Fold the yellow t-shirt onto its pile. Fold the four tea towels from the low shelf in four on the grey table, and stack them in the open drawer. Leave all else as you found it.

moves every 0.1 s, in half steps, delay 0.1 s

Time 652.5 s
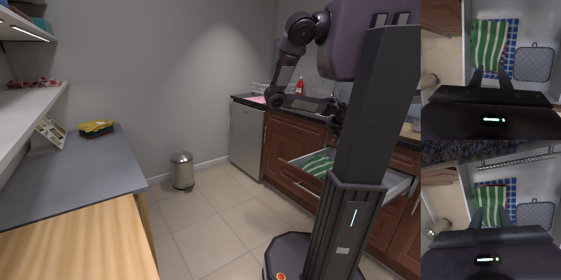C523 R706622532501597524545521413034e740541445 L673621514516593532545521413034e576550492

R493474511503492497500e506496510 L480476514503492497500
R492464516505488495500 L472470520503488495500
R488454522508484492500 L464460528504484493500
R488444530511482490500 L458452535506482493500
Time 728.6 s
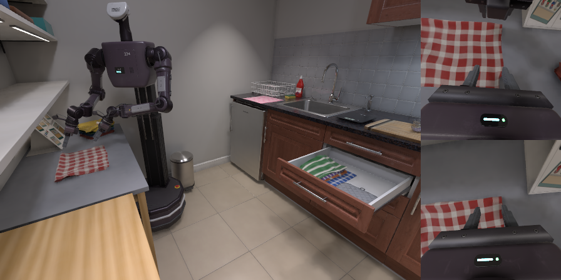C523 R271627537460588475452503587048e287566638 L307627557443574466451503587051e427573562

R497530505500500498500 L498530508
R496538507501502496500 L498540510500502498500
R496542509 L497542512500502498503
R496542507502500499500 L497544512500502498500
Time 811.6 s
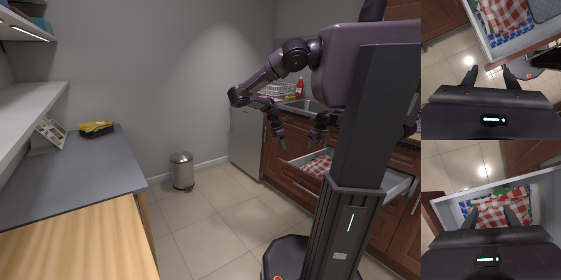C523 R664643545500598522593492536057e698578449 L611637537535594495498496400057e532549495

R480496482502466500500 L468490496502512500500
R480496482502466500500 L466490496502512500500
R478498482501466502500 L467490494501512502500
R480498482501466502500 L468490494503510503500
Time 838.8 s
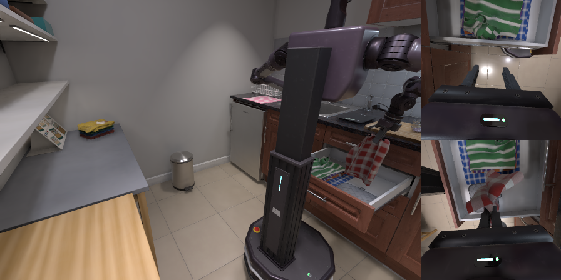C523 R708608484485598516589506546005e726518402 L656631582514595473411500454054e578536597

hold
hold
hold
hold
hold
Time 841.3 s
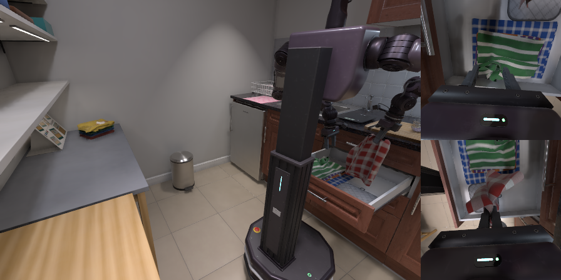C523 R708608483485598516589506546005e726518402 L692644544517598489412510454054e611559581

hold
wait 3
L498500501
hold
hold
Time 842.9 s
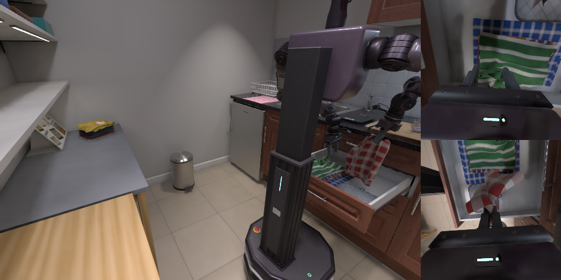C523 R708608484485598516589506546005e726518402 L698655543516598490412510454054e619561575

L520538495
L520538495502500500505
L520538495
L520536495
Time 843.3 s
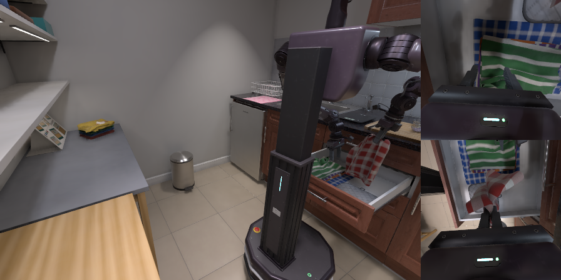C523 R708608483485598516589506546005e726518402 L703664542514599491412509454059e626563569

L511528497500500500500
L500520500500500502500
L496518501
L498518501500500502500
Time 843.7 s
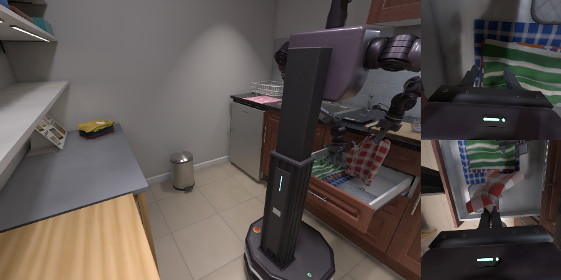C523 R708608483485598516589506546005e726518402 L706671541513599491412508454059e632563562

L498518500
L498518500
L498518500500500502500
L498516500
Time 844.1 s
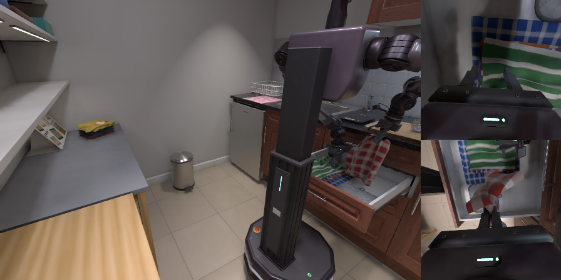C523 R708608483485598516589506546005e726518402 L706676541512599491411507454059e636563558

L498512501
L496510501
hold
hold
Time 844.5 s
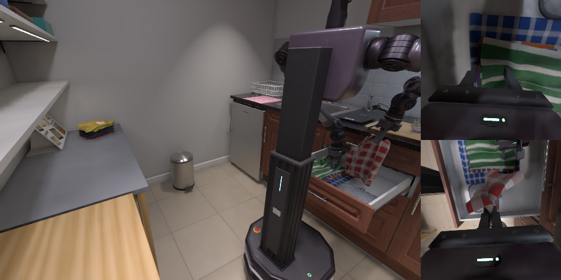C523 R708608483485598516589506546005e726518402 L706679541511599491411506454059e639563554

hold
hold
L498498501498500501500
L497498503
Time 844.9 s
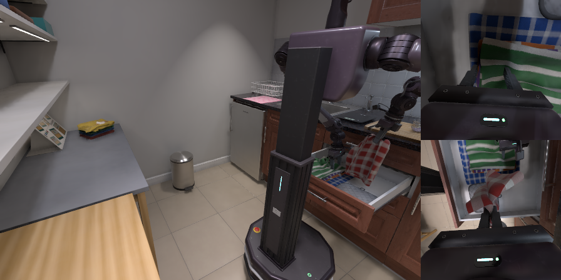C523 R708608484485598516589506546005e726518402 L706679541511599490411505454059e639563554

L498496501500500500500
hold
hold
hold
hold
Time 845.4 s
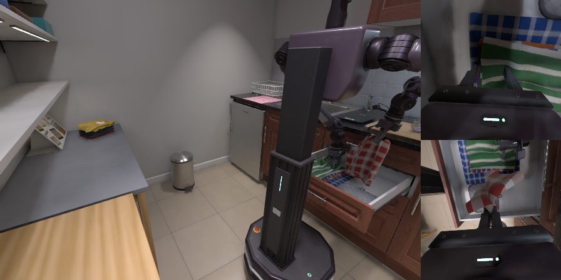C523 R708608483485598516589506546005e726518402 L706679541511599490411505454059e640562554

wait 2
L496500499
L494500499500500502494
L492500498
L492498498500500502489
L490500499
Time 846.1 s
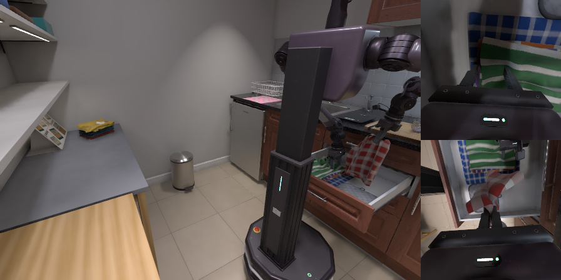C523 R708608483485598516589506546005e726518402 L706680541510599490411504454059e640562553

L492498498500500500489
L492498498
L492498498
hold
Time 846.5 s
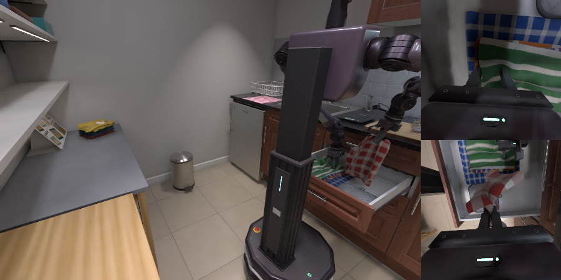C523 R708608483485598516589506546005e726518402 L705680541509599490411503454043e640562553

hold
hold
L500498500498500500507
L501496502498500500514
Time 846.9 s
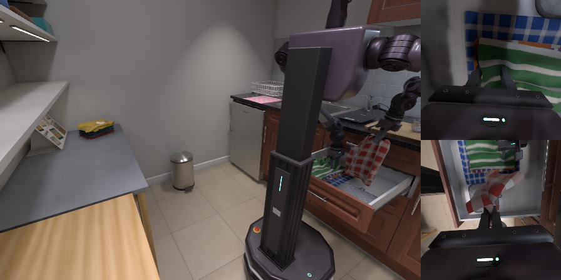C523 R708608483485598516589506546005e726518402 L704680540509599489411503454043e639563553

L503496503500500498500
L505496503503500495515
L503496505504500491500
L497494503505500489500
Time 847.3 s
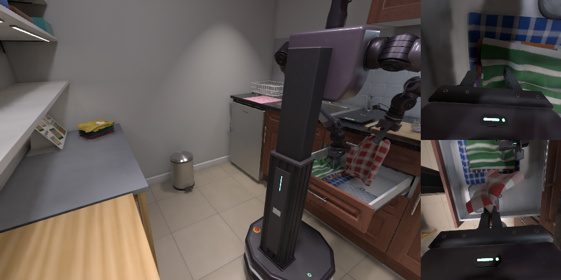C523 R708608483485598516589506546005e726518402 L706680541511599490411506454058e639562553

L496494499505500489500
L496496499504500493495
L494498499
L492498498501500496490
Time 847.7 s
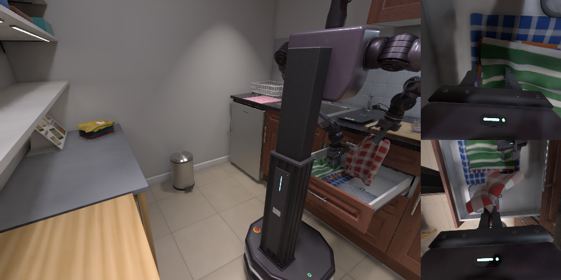C523 R708608484485598516589506546005e726518402 L706679541518598494412513455058e633565558

L492498498
L492500498503500497495
L494498499503500495500
L492498498
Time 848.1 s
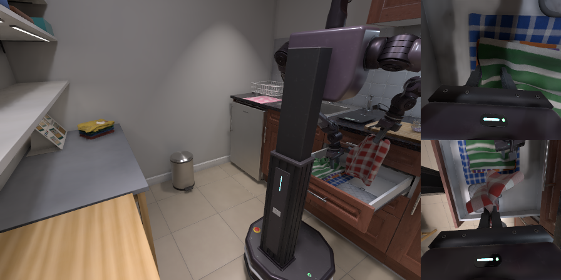C523 R708608483485598516589506546005e726518402 L704679541520598495412516455043e631565560

L494498499500500498500
hold
hold
hold
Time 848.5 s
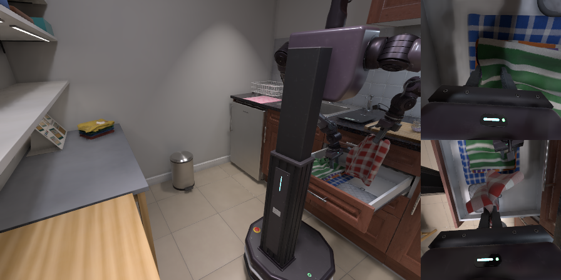C523 R708608483485598516589506546005e726518402 L704679540521598496412517455043e629566561

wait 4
L498498500500500498504
L500498502501500496500
L500496502501500494503
L498494500503500495500
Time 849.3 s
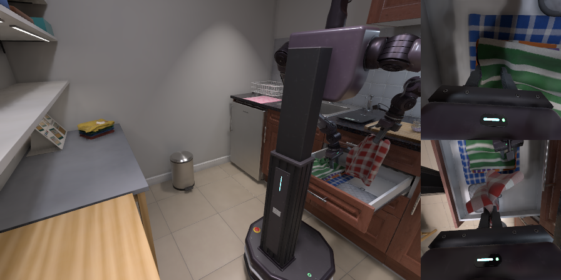C523 R708608483485598516589506546005e726518402 L704679541523597496413519455047e628566561

L496494499503500497494
L496496499501500496500
L494498499500500498490
L494496499
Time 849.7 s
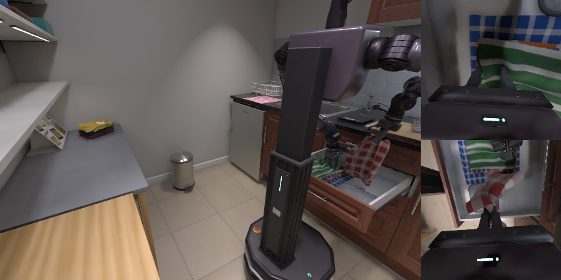C523 R708608483485598516589506546005e726518402 L704678540526597498413522455037e626566563

L494496499500500498495
L494498499
L494498499
hold
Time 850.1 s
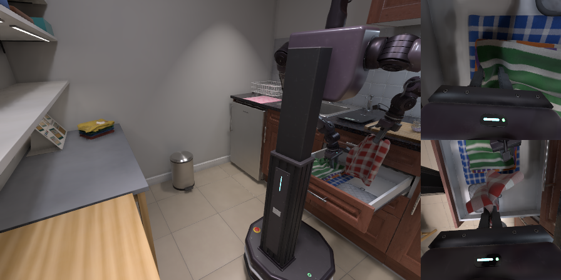C523 R708608483485598516589506546005e726518402 L703678540527596498414523455032e625567563

L496498499
hold
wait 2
L498498501501500494500e500496506
L498496501504500491500
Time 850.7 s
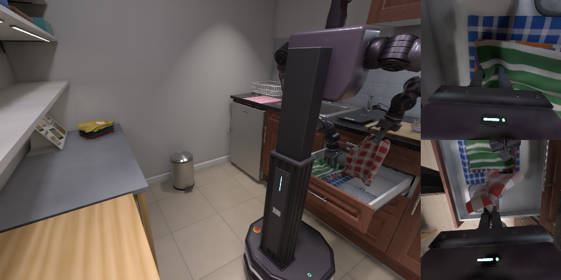C523 R708608483485598516589506546005e726518402 L703678540527596498414524455032e624567563

L498494501505500489500
L497492497504500491495
L494494499
hold
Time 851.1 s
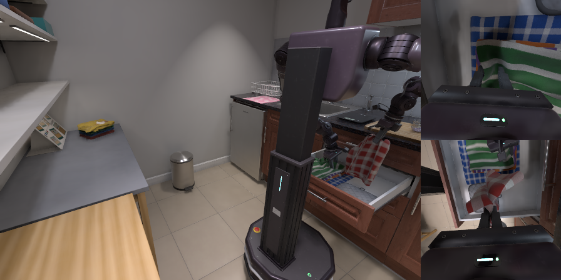C523 R708608484485598516589506546005e726518402 L702677540533594502415531456032e622566566

L496498499
hold
hold
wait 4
L496498499500500502495
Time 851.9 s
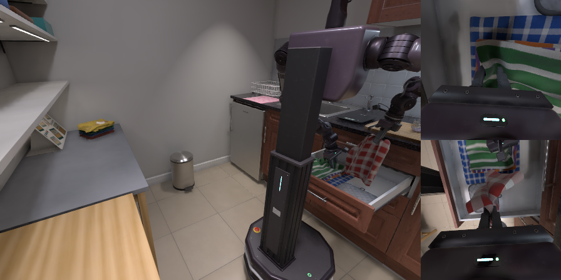C523 R708608483485598516589506546005e726518402 L702676539533594502415531456027e621566566

L494498499499500504489
L494500499497500503500
L492500498497500503484
L493500496497500503500
